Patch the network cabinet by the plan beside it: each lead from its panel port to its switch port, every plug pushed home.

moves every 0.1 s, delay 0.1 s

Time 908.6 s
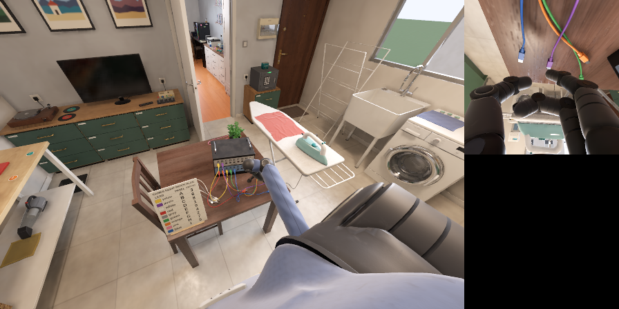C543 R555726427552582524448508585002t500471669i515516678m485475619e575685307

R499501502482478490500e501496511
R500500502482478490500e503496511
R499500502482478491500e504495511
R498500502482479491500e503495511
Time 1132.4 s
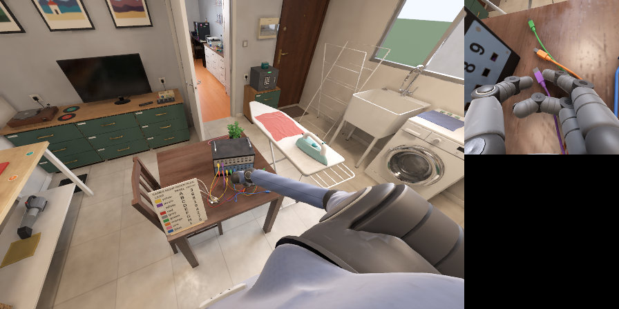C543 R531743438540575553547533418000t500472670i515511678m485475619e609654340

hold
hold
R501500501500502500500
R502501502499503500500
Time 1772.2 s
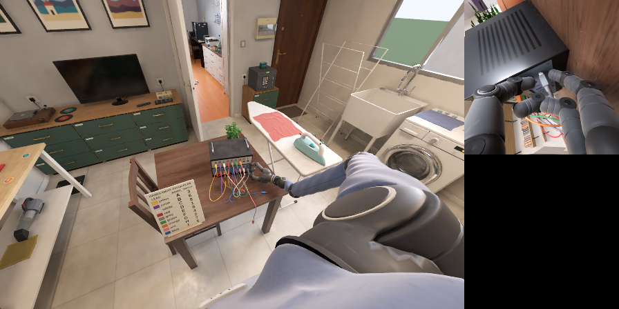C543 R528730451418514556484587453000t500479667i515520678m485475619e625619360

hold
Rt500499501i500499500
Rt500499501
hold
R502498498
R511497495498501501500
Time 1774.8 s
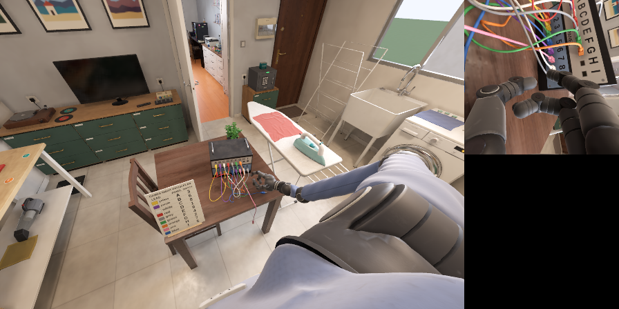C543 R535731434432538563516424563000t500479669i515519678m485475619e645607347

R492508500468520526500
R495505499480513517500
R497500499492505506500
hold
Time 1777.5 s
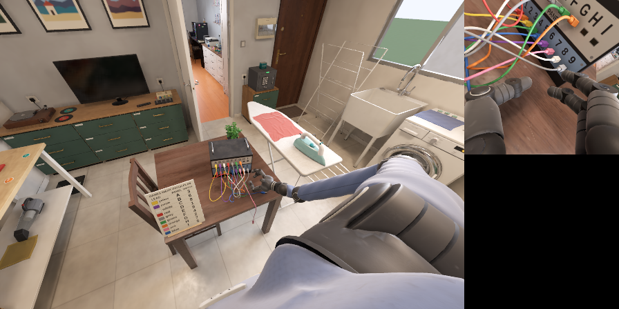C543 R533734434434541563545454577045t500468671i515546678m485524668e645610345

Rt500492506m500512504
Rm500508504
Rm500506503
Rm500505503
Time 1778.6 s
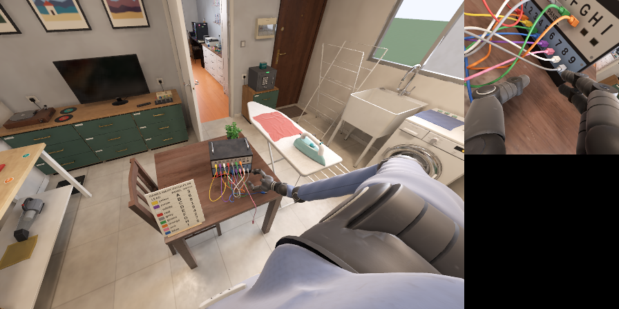C543 R533734434434541563545454577053t500471677i515546678m485546678e645610345

hold
Rt500505500
hold
hold
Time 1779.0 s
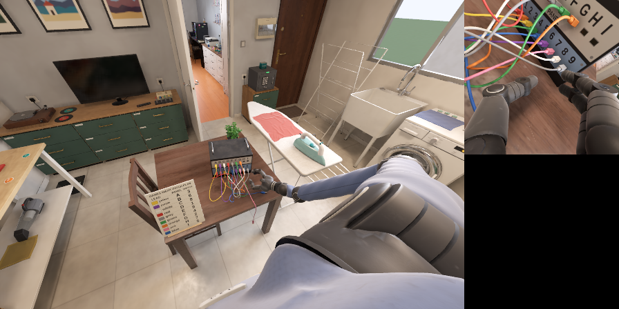C543 R533734434434541563545454577042t500482677i515546678m485546678e645610345

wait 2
R489496502500501500500
R479495504
R479498502
R486503499
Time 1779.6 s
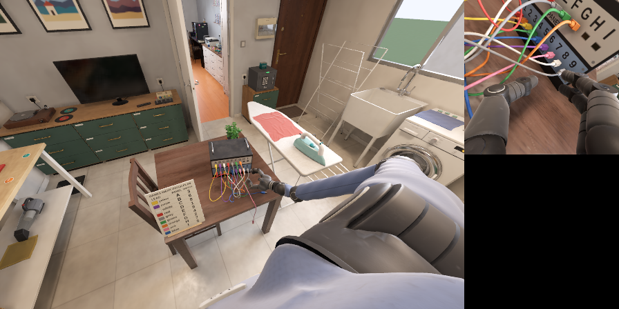C543 R527733436435541564546454576042t500482677i515546678m485546678e643613346

R490506497
R491505497
R494502499
R497500502
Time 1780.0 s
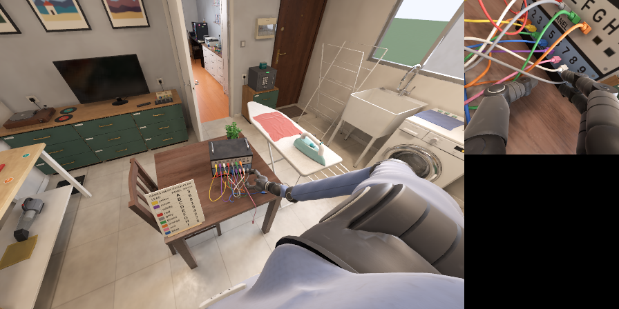C543 R523736435435541564546454576042t500482677i515546678m485546678e641616346

R499499504
R499498505
R500497504
R500497503
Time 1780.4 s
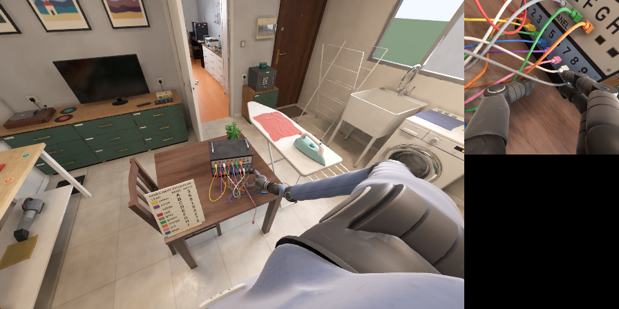C543 R523736437435541564546454576042t500482677i515546678m485546678e640617346

R500498503i500501501m500502501
R499498504m500504501
R499497504i500505502m500507502
R499497505i500508502m500510502
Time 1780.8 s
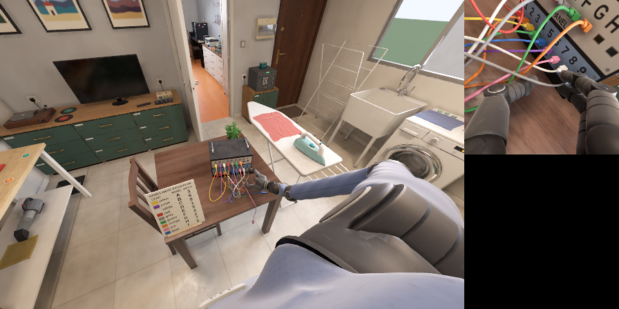C543 R523736438435541564546454576039t500482677i515543678m485543678e640617347

R499498506i500511502m500513501
R499498507i500513501m500515500e496501504
R500497507500500500500e496499505
R500496508
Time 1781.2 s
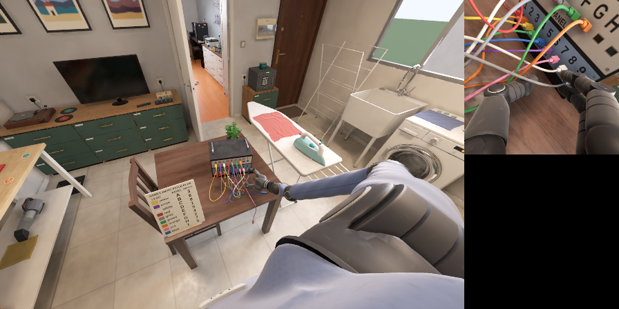C543 R523736439435541564546454576040t500482677i515544679m485545679e639617348

R500496508
R499495508
R499495507
R498495506
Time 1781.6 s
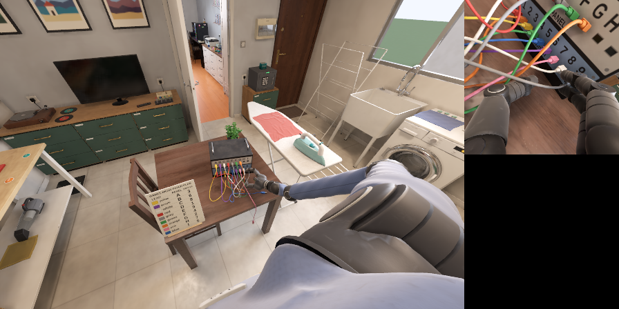C543 R523736439436541564546454576041t500482677i515545679m485546678e640617348

R497496506i500503499m500501500
R497498506i500504498
R498499505i500506498m500503500
R500499504i500509499m500507501
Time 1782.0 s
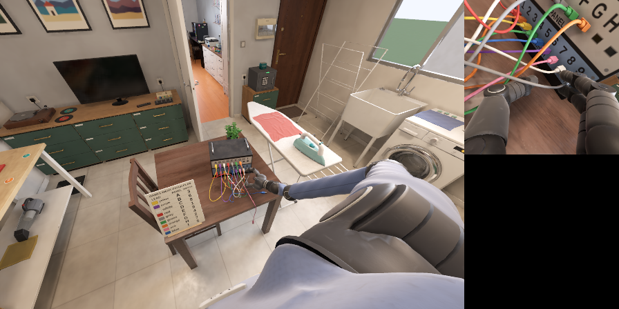C543 R522736440436541565547454576038t500482677i515543677m485543678e639618348

R501497503500499500500i500513500m500511501
Ri500514501m500515501
hold
R501496504
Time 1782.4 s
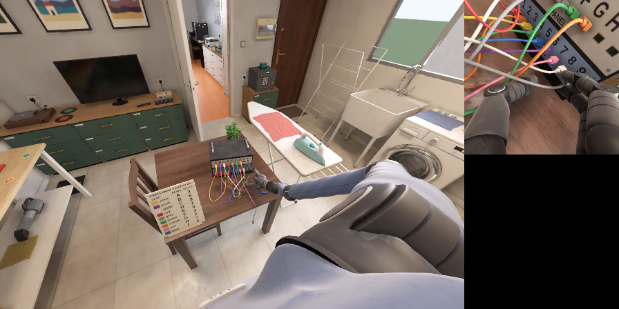C543 R523737440435541564546454576040t500482677i515545676m485544678e639618348

hold
hold
R502496497
R504495491
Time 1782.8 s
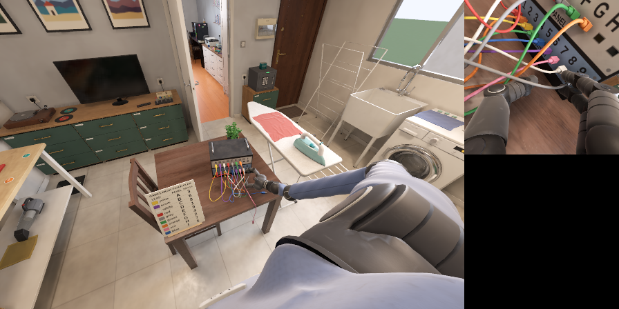C543 R523737439435541564546454576042t500482677i515546677m485545678e640617347

R511490490
R517486492i500491501m500492499
R521491492i500490501m500488499
R520498491m500491500
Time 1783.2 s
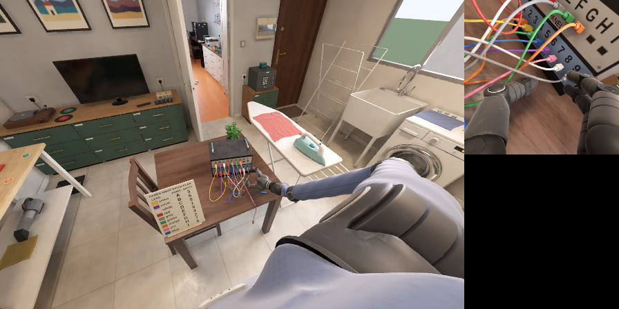C543 R528733436435541564546454576047t500482677i515552678m485551678e644611346

R513502492m500498500
R506500497
hold
hold
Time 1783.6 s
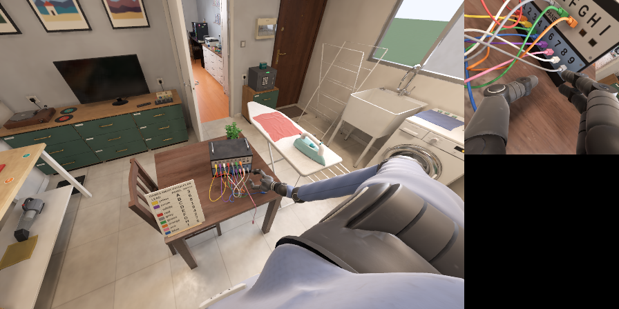C543 R533734434435541564546454576042t500482677i515547678m485546678e645610345

hold
R506490494
R512481490
R517474488
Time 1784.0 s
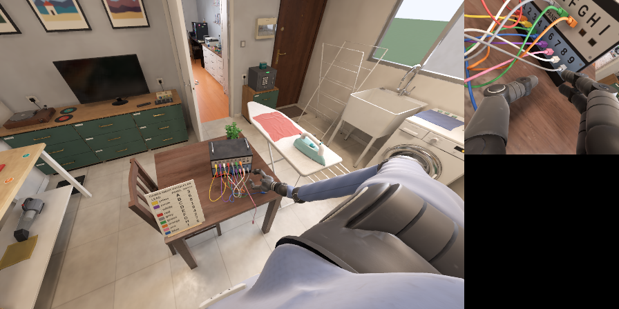C543 R535732433435541564546454576042t500482677i515547678m485546678e648606345

R516473487
R513478490
R509485493
R504492496
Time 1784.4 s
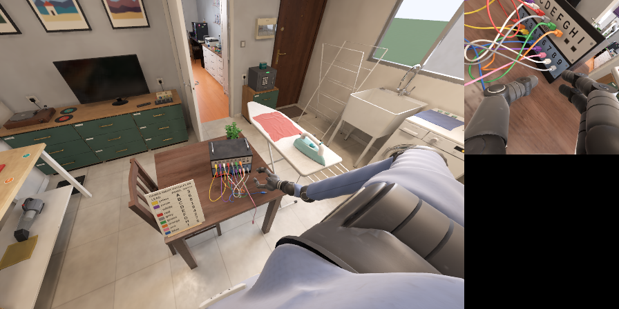C543 R541722429435541564546454576042t500482677i515547678m485546678e652596345

hold
hold
R500498499
Rt500488500i500490500m500488500
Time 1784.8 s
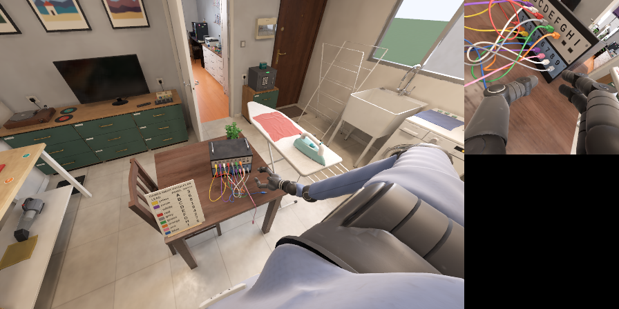C543 R541721428435541564546454576042t500482677i515547678m485546678e653595344

Ri500489502m500492503
Ri500489502m500481497
Ri500488501m500481496
Ri500486499m500481495
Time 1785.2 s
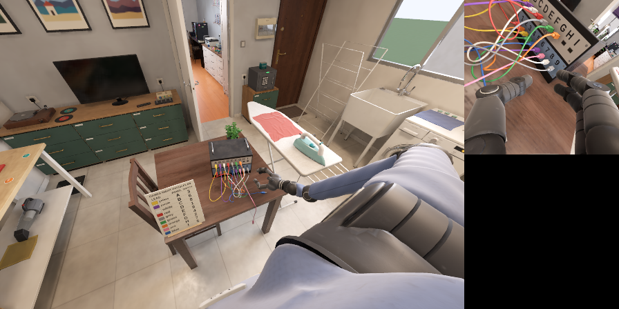C543 R541721428435541564546454576039t500470677i515534680m485528677e653595344

Ri500486499m500482494
Ri500487498m500483493
Rm500483492
Rm500484491
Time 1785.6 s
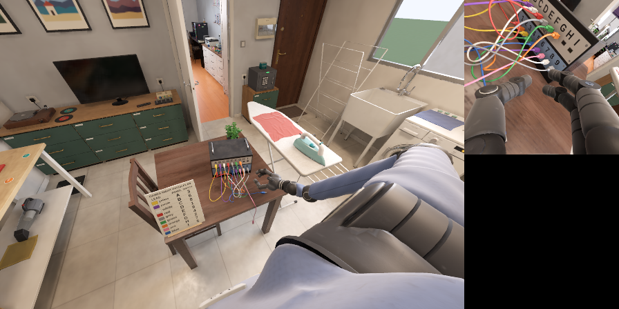C543 R541721428435541564546454576021t500470677i515519678m485507669e653595344

Rm500485491
Rm500485490
Rm500486489
Rm500487488
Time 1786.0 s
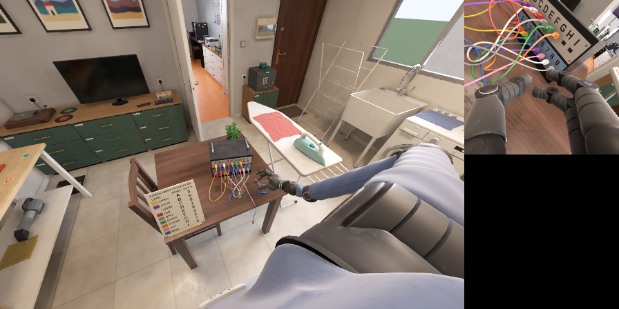C543 R541721428435541564546454576011t500470677i515517678m485489657e653595344

R502497498501499499500m500488488
R514491496504496495500m500489488
R527485493508493489500m500492490
R535485492511490484500m500495491
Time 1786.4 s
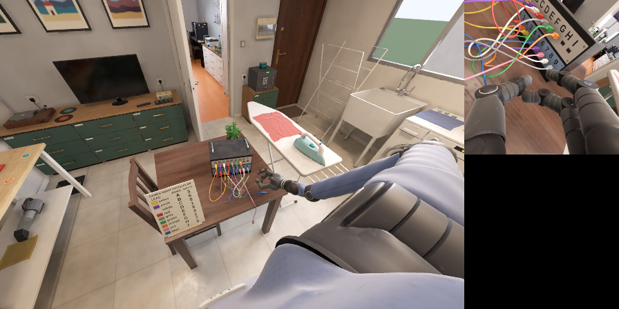C543 R547719427435543563538447575005t500469677i515517678m485477644e655589344

R535489493513487482500m500497492
R534493494514486481500t500502499m500499493
R532497493515485480500t500505497m500499494
R529499492514485480500t500504497m500500494
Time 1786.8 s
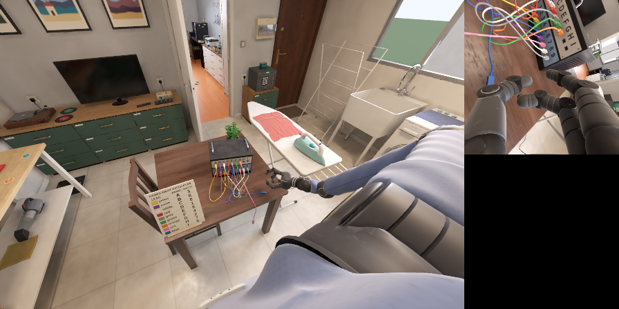C543 R562716424435548559506426567001t500472675i515517678m485474635e658576345

R527500493514485481500m500500494
R525502493514484481500t500502497m500500494
R524504492515483481500t500503497m500500494
R522506491514483482500t500503497m500501494
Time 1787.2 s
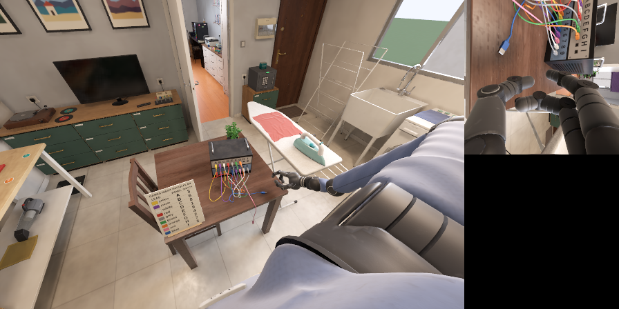C543 R573718421436554555470417546000t500476672i515517678m485474627e659570345

R520508490514483482500t500504497m500501494
R518510489514483482500m500501494
R516512487514483482500
R512514486514482483500
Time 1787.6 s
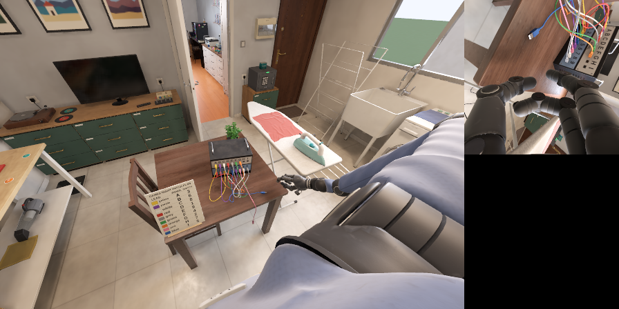C543 R581723417438559551440422518000t500479669i515517678m485475620e659568344

R509517484514481483500
R506521481513481483500
R505525479513482484500
R504529476513482485500
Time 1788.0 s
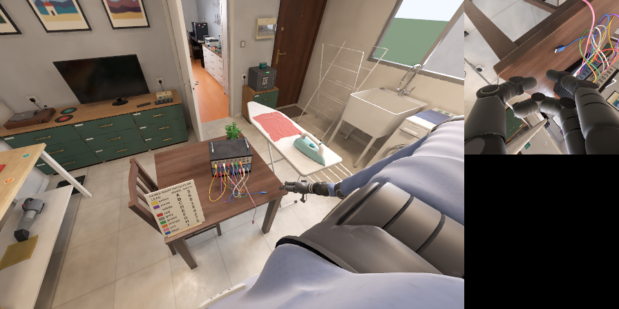C543 R584732410439564547423438484000t500480669i515517678m485475619e659572344

R505533473512483486500
R506539469508487489500
R506545465505492493500e495538494
R503546463503496497500e493543493
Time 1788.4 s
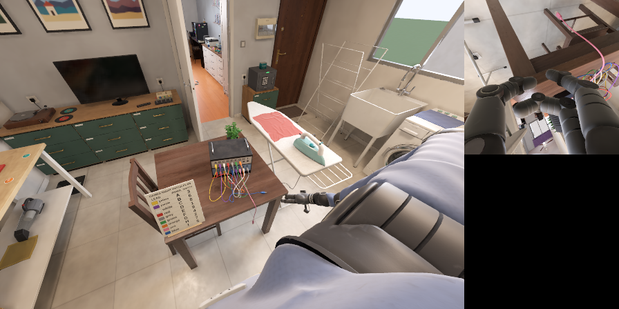C543 R587749397440567543420454461000t500480669i515517678m485475619e658584342

R498547464
R489546465
R480545467
R471543470
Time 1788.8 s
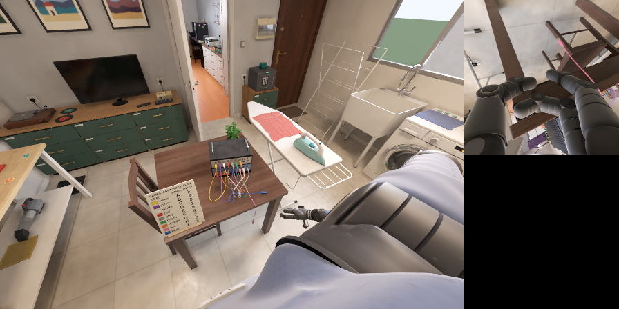C543 R583769383439567543421455459000t500480669i515517678m485475619e654603337

R465542472
R462541475
R461539479e478545491
R462536484
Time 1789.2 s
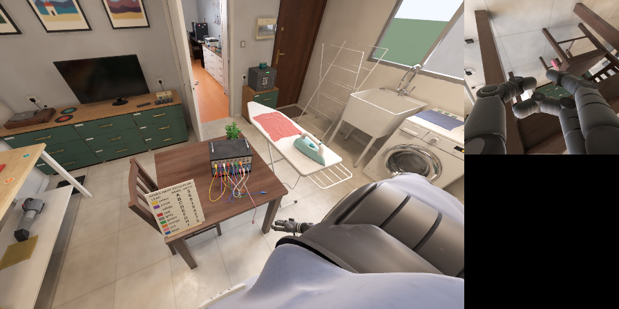C543 R567787373439567543421455459000t500480669i515517678m485475619e647623332

R464533489
R470528492
R476522496
R487512499
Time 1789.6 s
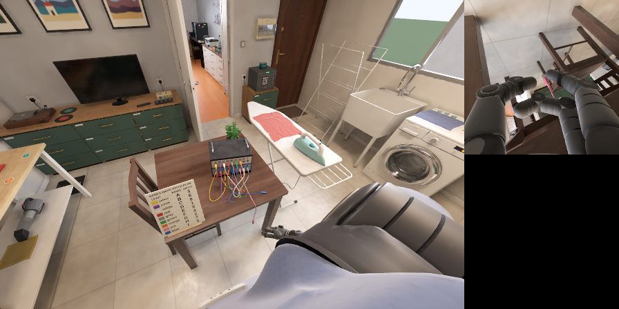C543 R555800370440567543421455459000t500480669i515517678m485475619e638637329

R494504499
hold
hold
hold
hold
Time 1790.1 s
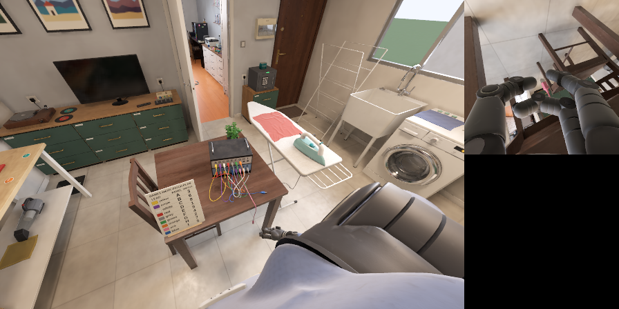C543 R553801370440567543420455459000t500480669i515517678m485475619e637638328

hold
R501499500
hold
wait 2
R498501508497494500500
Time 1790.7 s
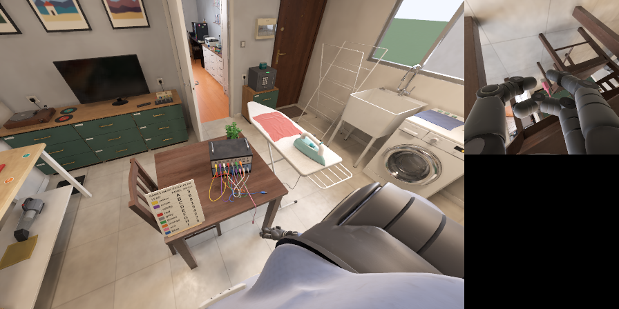C543 R553802370440567543420455459000t500480669i515517678m485475619e637638328

R496504516495488500500
R498502520496486500500
R500500515498485500500
R500498514499485500500
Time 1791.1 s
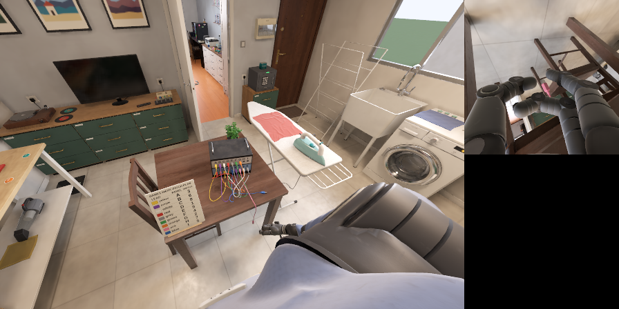C543 R553803376433569528429453448000t500480669i515517678m485475619e634636335

R497498513499485500500
R495499514500485500500
R493499513500485500500
R492499512500485500500
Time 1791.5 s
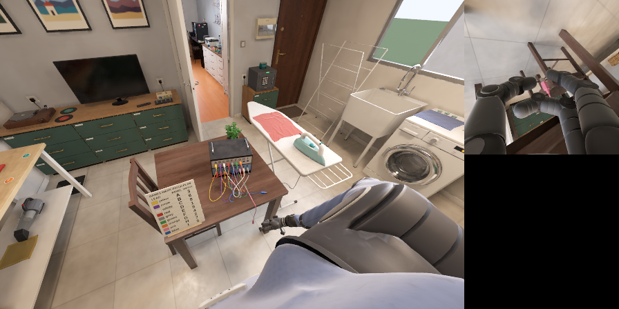C543 R551803381428568513442452434000t500480669i515517678m485475619e629636342

R493499511499485500500
R493498510499485500500
R493498509500486500500
R494499507500486500500
